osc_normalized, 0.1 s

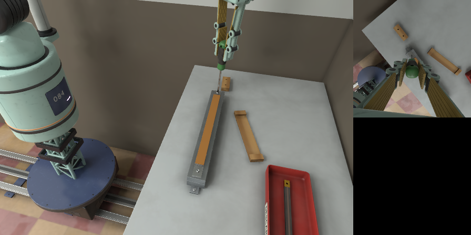R 769 97 221, 0 0 -100, 73 -69 0, 32. Camera 815 -641 600, -20 70 -68, 96 27 -1

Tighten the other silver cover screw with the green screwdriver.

[-0.003, -0.004, 0.000, 0.000, -0.005, -0.222, 1.00]
